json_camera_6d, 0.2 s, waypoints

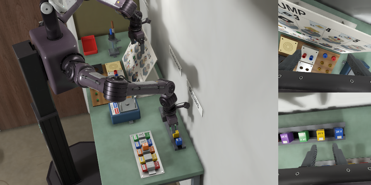R 169 183 1798, 15 72 67, 21 64 -74, 37. L -9 -269 2066, 7 74 67, 48 57 -67, 110. Base. Camera 1451, -7 -74 -67
{"right": {"position": [0.169, 0.183, 1.798], "rotation": [0.965, -0.254, 0.059, 0.214, 0.641, -0.737], "gripper": 0.037}, "left": {"position": [-0.009, -0.269, 2.066], "rotation": [0.876, -0.369, 0.311, 0.477, 0.566, -0.673], "gripper": 0.110}, "base": [0.000, 0.000, 0.000]}

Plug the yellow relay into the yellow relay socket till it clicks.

{"right": {"position": [0.189, 0.173, 1.807], "rotation": [0.964, -0.261, 0.055, 0.216, 0.642, -0.736], "gripper": 0.037}, "left": {"position": [-0.008, -0.269, 2.066], "rotation": [0.876, -0.369, 0.311, 0.477, 0.564, -0.674], "gripper": 0.110}, "base": [0.000, 0.001, 0.001]}
